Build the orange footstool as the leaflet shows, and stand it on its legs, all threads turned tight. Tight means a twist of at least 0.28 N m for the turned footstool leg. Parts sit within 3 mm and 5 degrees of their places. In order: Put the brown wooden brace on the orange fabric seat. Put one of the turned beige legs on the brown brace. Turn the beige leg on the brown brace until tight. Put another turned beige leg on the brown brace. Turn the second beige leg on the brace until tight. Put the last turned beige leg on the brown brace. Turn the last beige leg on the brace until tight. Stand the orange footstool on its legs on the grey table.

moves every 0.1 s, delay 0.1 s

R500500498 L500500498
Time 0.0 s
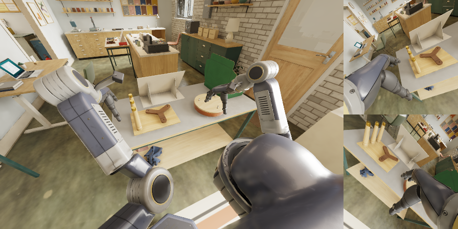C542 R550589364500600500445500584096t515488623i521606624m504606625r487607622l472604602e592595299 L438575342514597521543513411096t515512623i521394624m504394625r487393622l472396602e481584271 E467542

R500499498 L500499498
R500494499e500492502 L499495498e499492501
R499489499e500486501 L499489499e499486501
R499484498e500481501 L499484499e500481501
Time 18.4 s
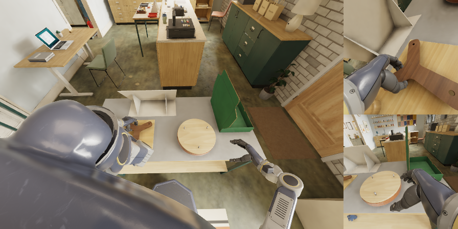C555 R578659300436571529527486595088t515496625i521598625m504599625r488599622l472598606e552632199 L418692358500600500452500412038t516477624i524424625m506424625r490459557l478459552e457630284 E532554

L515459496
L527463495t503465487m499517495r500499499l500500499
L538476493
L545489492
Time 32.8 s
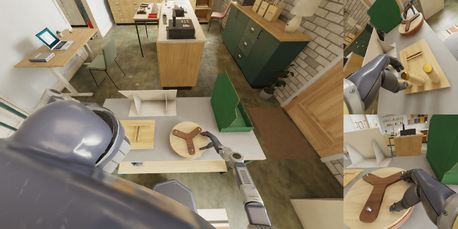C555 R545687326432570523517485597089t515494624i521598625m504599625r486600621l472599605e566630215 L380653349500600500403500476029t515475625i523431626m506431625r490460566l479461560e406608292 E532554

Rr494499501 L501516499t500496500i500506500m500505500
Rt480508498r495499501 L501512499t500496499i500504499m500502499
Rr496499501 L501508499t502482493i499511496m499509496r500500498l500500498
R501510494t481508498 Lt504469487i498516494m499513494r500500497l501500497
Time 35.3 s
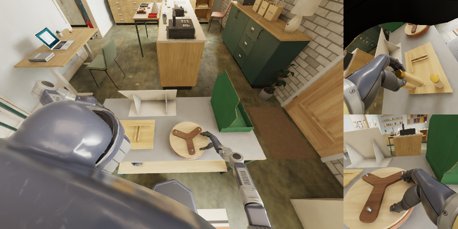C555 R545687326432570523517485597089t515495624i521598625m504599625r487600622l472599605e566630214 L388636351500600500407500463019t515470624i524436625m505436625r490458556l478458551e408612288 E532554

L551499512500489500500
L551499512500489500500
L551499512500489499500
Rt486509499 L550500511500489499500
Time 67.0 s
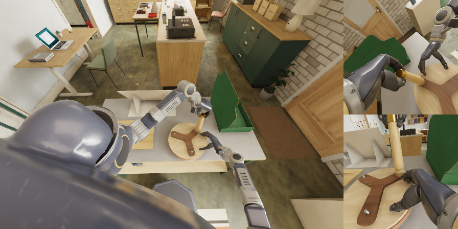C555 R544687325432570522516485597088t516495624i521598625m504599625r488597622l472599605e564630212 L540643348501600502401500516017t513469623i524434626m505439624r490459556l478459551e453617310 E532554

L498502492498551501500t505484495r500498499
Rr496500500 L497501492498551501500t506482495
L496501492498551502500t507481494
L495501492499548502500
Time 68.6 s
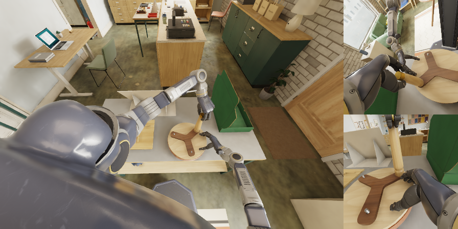C555 R544687325432570522516485598087t516497625i521598625m504599625r487600621l472599605e564630213 L539643347501600501436500577025t512474624i524434625m506435625r490457556l478459551e461605322 E532554

L498502500499449501500t502503500m500496500r500501502l501502502
L499502500499449501500m500496500r500502506l500502505
Rt490500498r497498501 L499502499499449501500t502501501i500499500m500497500r500501505l500501504e489520478
Rr497498501 L499501498500449500500r500501503l500501503
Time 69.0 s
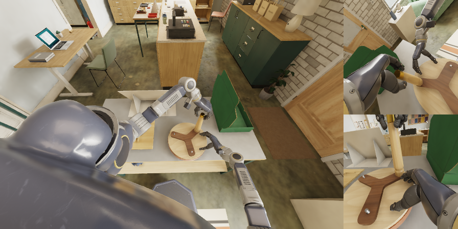C555 R544687325432570522516485598087t516496625i521598625m504599625r486600621l472599605e564630213 L539643347500600500400500509033t514477624i524430625m506429625r490459561l478461555e451618309 E532554

Rt490500499 L499501498500450500500r500502503l500500502
Rt490500499r498498501 L500501498500451500500t501500500m500501500r500502503
Rr498497501 L500502498500450501500r500501503l501500502
Rt490499499 L500502498500450501500l501501502
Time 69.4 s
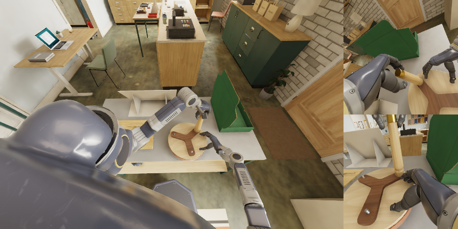C555 R544687325432570522516485597087t516496624i521598625m504599625r487600622l472599605e564630213 L539643348501600499422500437033t515477624i524429625m506429625r490461564l478461557e453625298 E532554

L500502498500450501500r500499502l500500502
L500502499500450501500i499501500l500500502e531490516
L500501499500450501500
L500501499500450501500
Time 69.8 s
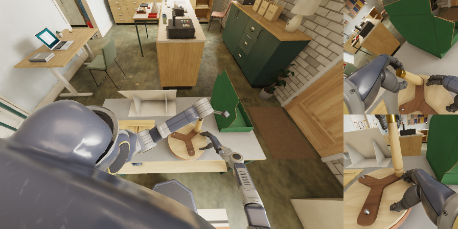C555 R544687325432570523517485597088t516496625i521598625m504599625r487599622l472599605e564630213 L539643348501600499488500401032t515477624i523430625m506429625r490460566l478461560e464624299 E532554

Rr498498500 L500501498500450501500
L500500498500455502500
L500500498500461501500
L500500498499467500500e538480503
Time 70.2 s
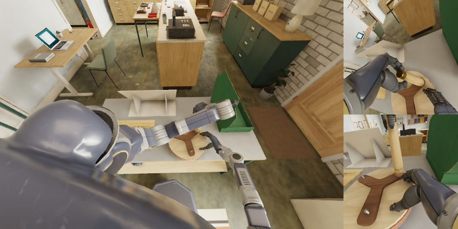C555 R544687325432570522517485597088t516496625i521598625m504599625r487599621l472599605e564630213 L538643348501600501554500416032t515477624i523430625m506429625r490460566l479461560e480618301 E532554

L499501498499481500500
hold
Rt490499498
L498500499500500501500
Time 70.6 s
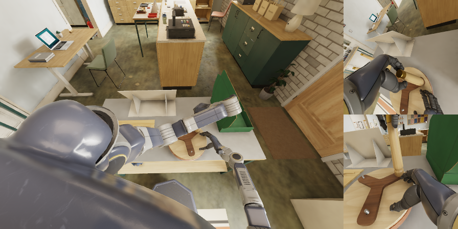C555 R544687325432570522516485597088t516496624i521598625m504599625r487599621l472599605e564630213 L539643347501600500568499426032t515477624i523430625m506429625r490460566l479461560e484616300 E532554

hold
Rr498497501
Lt500495500i500504500m500504500
Rt489499500 L498501499500501500500
Rt489500500 Li500505500m500504500
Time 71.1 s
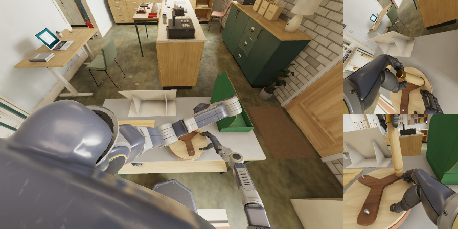C555 R544687325432570522517485597088t516496624i521598625m504599625r488599621l472599605e564630213 L539643347501600500568500426028t515475624i523432625m506431625r490460566l479461560e484616300 E532554

L498501499500502500500t500496500i500505500m500504500
L499501499500503501500t500501500i500499500m500504501
L500501499500506501500t500499500i500501500m500499501
Rt489499498 L500501499500513500500t501485496i499508498m500504498r500500499l500500499
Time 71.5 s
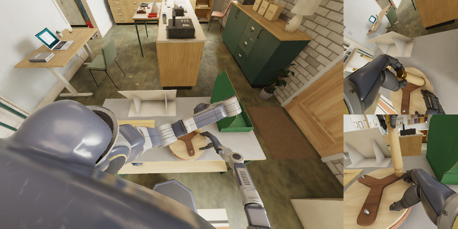C555 R544687325432570522517485597087t516496625i521598625m504599625r488599622l472599605e564630213 L538643347500600500564500423024t515473625i524433626m506436626r490460566l479461560e483617300 E532554

L499501500500529499500t503472490i498515495m500510494r500500497l501500497
L499501500500543499500t503468486i498519493m499513493
L499501500501548500500t503471488m499509496r500500497l501499497
Rt489498499 L500501499501549500500t503476491i498517495m500508498r500500497l501499497e468509499
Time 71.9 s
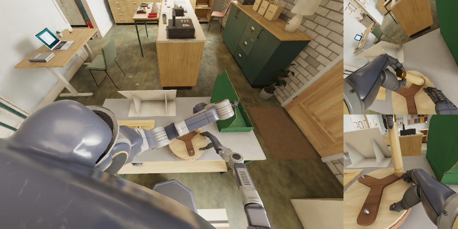C555 R544687325432570523517485597088t516496624i521598625m504599625r488599622l472599605e564630213 L538643347500600499521499402017t514469623i524434626m505439623r490460563l479461557e470623298 E532554

L500501499500550500500t503482494i497515495m501504499r500500497
L500501498500550500500r500500497l500500498
L501501497500550500500i497514496r500500497l500500498
Rt489499498r497499501 L501501496500550500500i497516495l500500498
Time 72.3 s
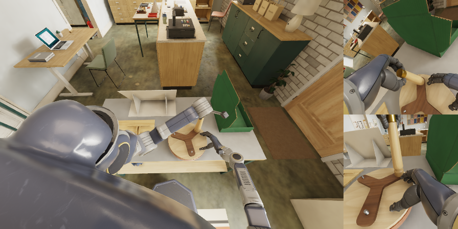C555 R545687325432570523517485597089t516495625i521598625m504599625r488598622l472599605e564630213 L538643348500600500448500415016t515468623i524433626m506440623r491460560l479460554e457627294 E532554

L501502495499550499500
L500502495499550500500t503484495i497518495r499499498l500499499
Rr497500500 L500502494499550500500
Rr497501500 L500502493498550500500
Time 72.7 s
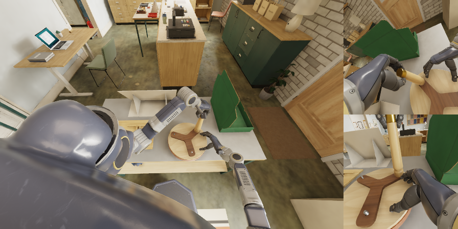C555 R545687325432570523517484597090t516494624i521598625m504599625r488597622l472599605e564630212 L538643348500600502404501474016t514467623i524432626m506439623r490460557l479460552e453623301 E532554

Rt489501499 L500502492498550501500t503485495i498517495r500498499l500499499
L499502491499551501500t504486495i498515495m500503499
Rt489502499r496502500 L498501491499551501500i498516495
L497501491498551502500
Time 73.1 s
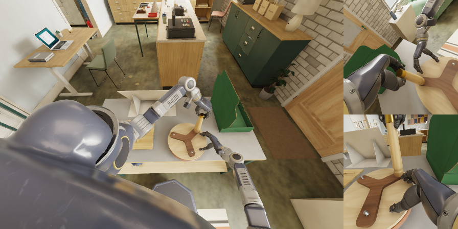C555 R544687325432570522516485597090t516494624i521598625m504599625r488598622l472599605e564630212 L539643348501600502412500547016t513468623i524433626m505440623r490458556l478458551e458611316 E532554

L496501491498551502500t506483495i498516495m501503499
Rt489502500 L496500492498546501500t507481494
L495500493498527501500i497515495
L495500493499509502500
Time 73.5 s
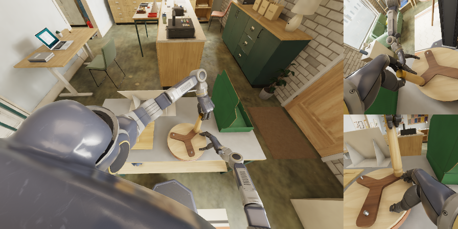C555 R543687325432570522516485598089t516495624i521598625m504599625r488600621l472599605e563630212 L539643348502600500462500592016t512469624i525435625m506440623r490458556l478458551e469599324 E532554

hold
Rr495499501 L494500494
Lt506487496i498510497m500501499
L492500493499498502500t502496499i500503499m500501500e509489505
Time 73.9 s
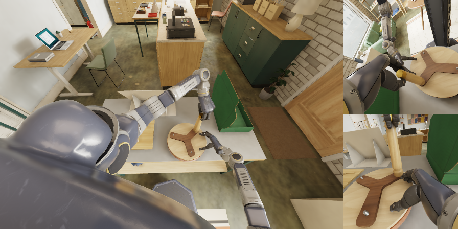C555 R544687325432570522516485598088t517495625i521598625m504599625r488600622l472599605e563630212 L539643348502600501465500594017t513469624i524435625m505441623r490458556l478458551e470599324 E532554

L490500492499492502500t500501500i500499500m500499500e501495503
L491501494499474502500t502501500i500497500m500498500
Rr496498500 L495502497499457501500t502501499i500495500m500498499
Rt489501498r496498500 L497502498499451501500t502502499i500495500m500497499
